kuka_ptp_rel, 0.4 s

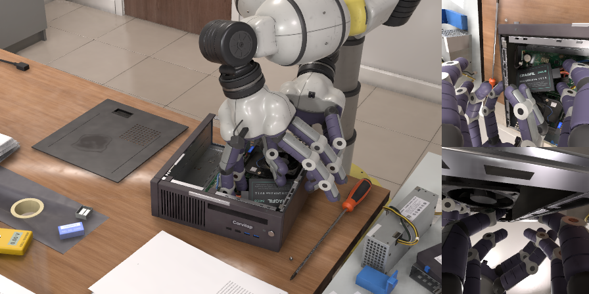R joints 85 -15 -107 63 28 -52 -6, 895 362 104, 79 35 -50, -42 90 -5, 39, tips 29 -33 234, 29 32 234, -29 32 234, -29 -32 234. L joints 82 4 -68 26 -130 107 -59, 932 353 87, -15 35 -92, 22 -90 -38, 202, tips 29 116 234, 29 -115 234, -29 -115 235, -29 115 235. Torso joints 592. Camera 1924 924 930, -67 -50 -55, -61 79 2

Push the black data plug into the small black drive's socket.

R: GRIP(38.8)
L: PTP_REL {A1 0.20, A2 -0.37, A3 -0.12, A4 -1.13, A5 -0.05, A6 -0.45, A7 -0.56}
L: GRIP(201.4)
